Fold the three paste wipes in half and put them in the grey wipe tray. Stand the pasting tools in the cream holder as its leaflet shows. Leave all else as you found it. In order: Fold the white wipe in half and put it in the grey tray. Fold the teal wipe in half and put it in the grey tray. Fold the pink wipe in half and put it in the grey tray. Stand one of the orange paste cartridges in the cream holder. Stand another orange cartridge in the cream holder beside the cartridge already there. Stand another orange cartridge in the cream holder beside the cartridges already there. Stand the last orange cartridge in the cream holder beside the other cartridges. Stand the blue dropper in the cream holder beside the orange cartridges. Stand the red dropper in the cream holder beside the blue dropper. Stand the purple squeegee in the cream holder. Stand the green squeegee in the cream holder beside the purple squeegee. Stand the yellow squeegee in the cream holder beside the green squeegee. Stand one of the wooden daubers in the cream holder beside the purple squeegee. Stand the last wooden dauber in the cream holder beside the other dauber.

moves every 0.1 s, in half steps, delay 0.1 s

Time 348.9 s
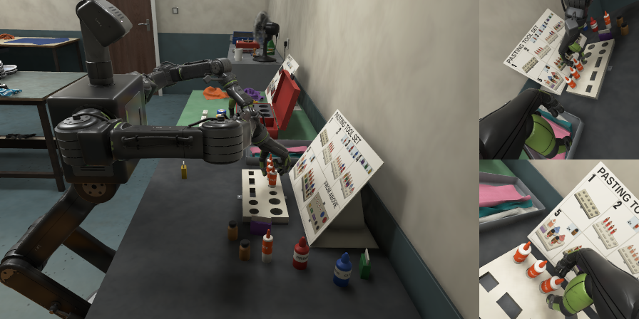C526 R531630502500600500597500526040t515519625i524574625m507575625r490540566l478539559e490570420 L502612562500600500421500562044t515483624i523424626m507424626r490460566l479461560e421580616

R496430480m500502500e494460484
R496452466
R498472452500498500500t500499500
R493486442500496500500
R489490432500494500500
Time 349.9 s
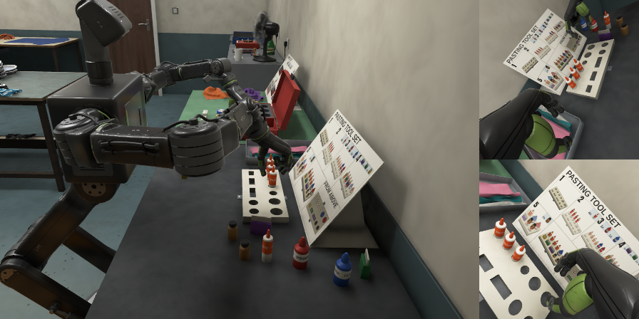C526 R527617469501600500593499536044t515517624i524576625m507576625r490540566l478539559e478564386 L502612562500600500421500562044t515483624i523424626m507424626r490460566l479461560e421580616

R483496404500488502500
R485496404502486500500
R485498406502486500500
R485498406500488500500
R487500412500488500500e433508447
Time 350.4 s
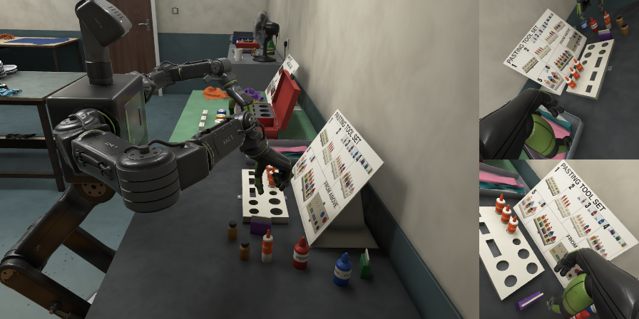C526 R523617444501600500588499547044t515517624i524576625m507576625r490540566l478539559e460568366 L502612562500600500421500562044t515483624i523424626m507424626r490460566l479461560e421580616

R489506416500488500500
R491512422500488500500
R491516430500490500500
R493516440500492500500
R496512452500492500500
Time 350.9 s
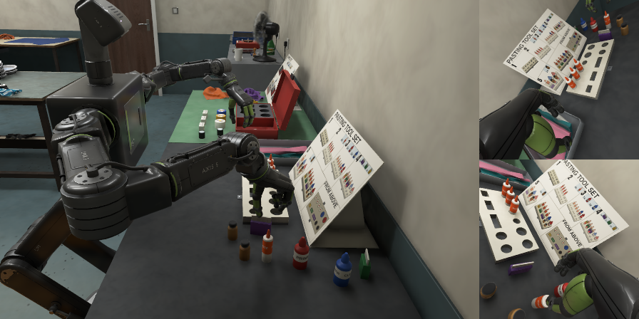C526 R521620425501600500584499555044t515517624i524576625m507576625r490540566l478539559e448571358 L502612561500600500421500562044t515483624i523424626m507424626r490460566l479461560e421580616

R496508470
R498502486
hold
hold
hold
hold
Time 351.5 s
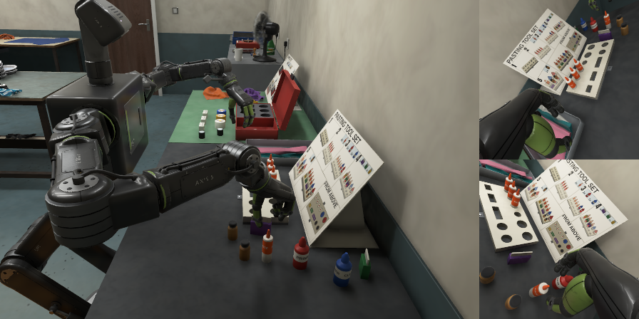C526 R521622419500600500582500557044t515517624i524576625m507576625r490540566l478539559e443573355 L502612561500600500421500562044t515483624i523424626m507424626r490460566l479461560e421580616

hold
R498498502
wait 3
R496510498500498500500t500501500i500499500m500499500
R496522496i499500500
R496536496500498502500t500506499i499498500m500497499r500500499
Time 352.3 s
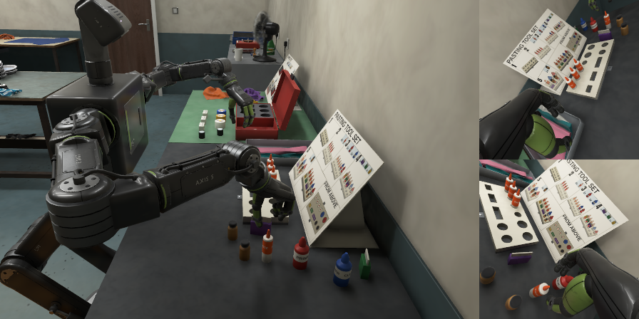C526 R521622420500600500582500558044t515517624i524576625m507576625r490540566l478539559e443573355 L502612561500600500421500562044t515483624i523424626m507424626r490460566l479461560e421580616

R498546498t500501500i500499500m500499500r500500501
R498550500502498500500
R498546500r500500501
R498536498
R498526498e504500500
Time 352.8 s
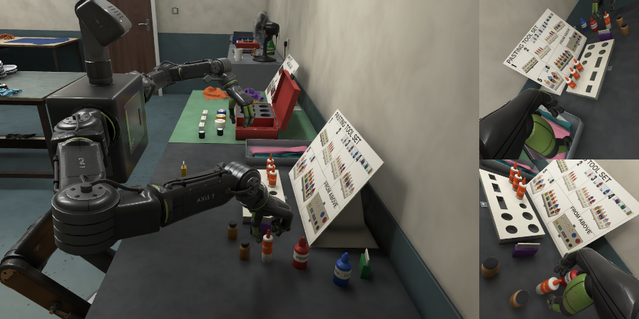C526 R521634419500600501581500559041t515519624i524575625m507575625r490540567l478539559e444576355 L502612561500600500421500562044t515483624i523424626m507424626r490460566l479461560e421580616

R498512500
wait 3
Rt500501500
Rt500505499i500498500m500498499r500500499
Rt500502500m500498500
Rt500505500m500497500
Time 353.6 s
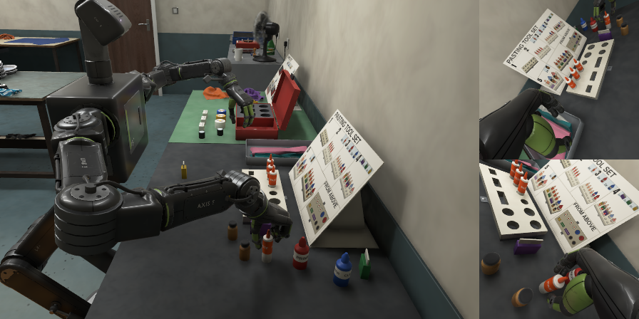C526 R521638419500600500581500559038t515522624i524574625m507574625r490540566l478539559e444576356 L502612561500600500421500562044t515483624i523424626m507424626r490460566l479461560e421580616

Rt500502500i500497500m500497500
Rt500503500i500498500m500499500
Rt500499500i500498500m500498500
Rt500504500m500498500
Rt500502500i500497500m500497500
Rt500503500i500499500m500499500
Rt500499500i500498500m500498500
Rt500504499
Rt500502500i500496500m500497500
Rt500503500i500499500m500499500
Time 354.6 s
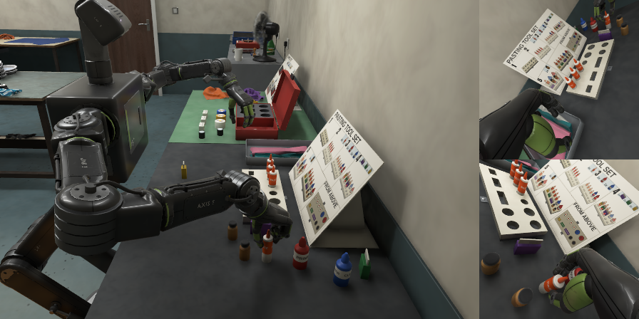C526 R521638419500600501581500559024t515529624i524567625m507567625r490540566l478539559e444576356 L502612561500600500421500562044t515483624i523424626m507424626r490460566l479461560e421580616

Rt500500501i500498500m500498500
Rt500503499m500498499
Rt500499500i500501500m499500500
Rt500505499i500498500m500498500
Rt500509498i499496499m500496499r500500497l501500497
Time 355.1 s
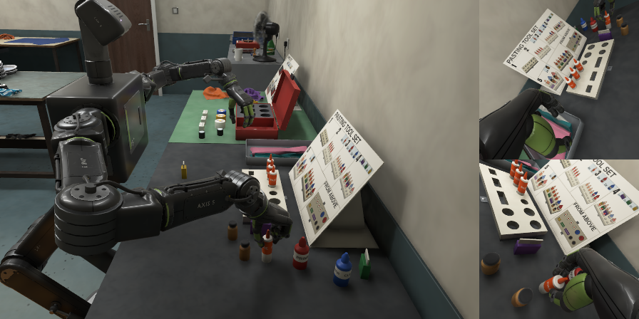C526 R521638419500600501581500559022t515529624i524567625m506566625r490540566l478539559e444576356 L502612561500600500421500562044t515483624i523424626m507424626r490460566l479461560e421580616

Rt501513497i499493499m500494498
Rr500500497
Rm500494498r500500497l501500498
Rt501512497i499493498m500493498l501501498
Rr500500497l500500498
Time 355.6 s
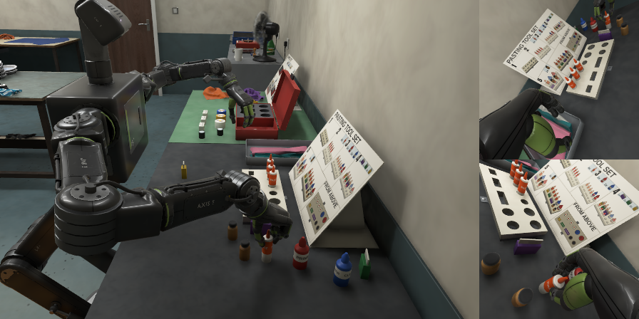C526 R521638419500600501581500559018t515532624i524565625m506565625r490540561l479540555e444576356 L502612561500600500421500562044t515483624i523424626m507424626r490460566l479461560e421580616

Rt501513496i499493498r500500497l500500498
hold
Rr500501498l500501498
hold
hold
Rm499493497r499501499l500501499
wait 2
R498476500r500501499
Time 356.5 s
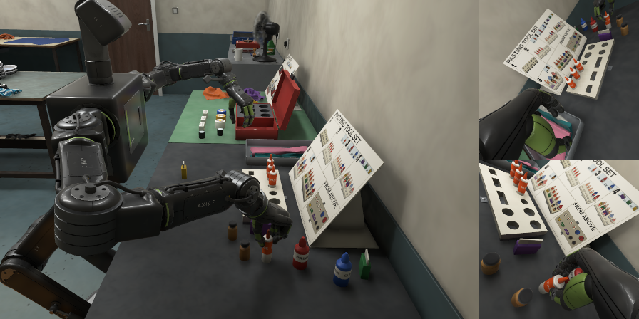C526 R521638419500600501581500559018t515532624i524565625m506564625r490541557l478541552e444576356 L502612561500600500421500562044t515483624i523424626m507424626r490460566l479461560e421580616

R498452500
R498436500
R498430506
R502430530498504500500
R509434556498510500500
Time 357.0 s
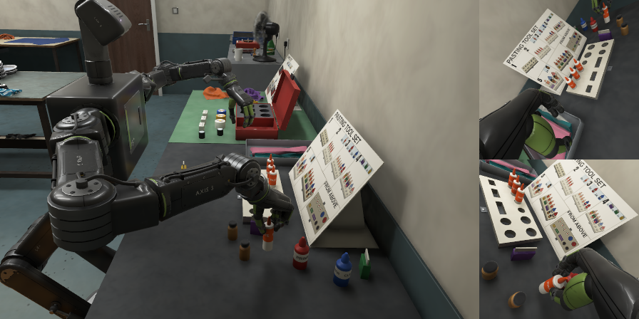C526 R521624420500600501581500558018t515532624i524565625m506564625r490542556l478542551e445573356 L502612561500600500421500562044t515483624i523424626m507424626r490460566l479461560e421580616

R511454572500512500500e552474529
R511474578500514500500e558472537
R511488582498518500500
R513494584500522500500
R513498586500522500500
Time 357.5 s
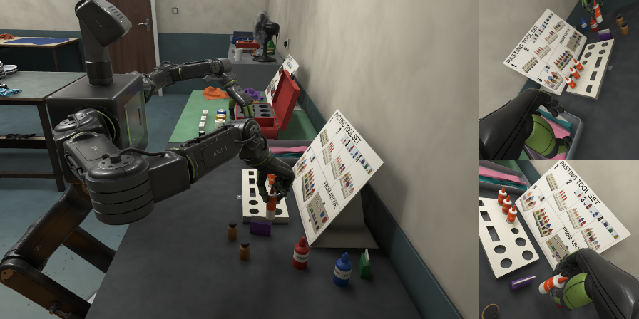C526 R524616439500600500587500548018t515532624i524565625m506564625r490542556l478542551e457567364 L502612562500600500421500562044t515483624i523424626m507424626r490460566l479461560e421580616

R513496586500522500500
R511496586500518500500
R511498586500512500500e557484571
R511504584e553488577
R509510584e547496576
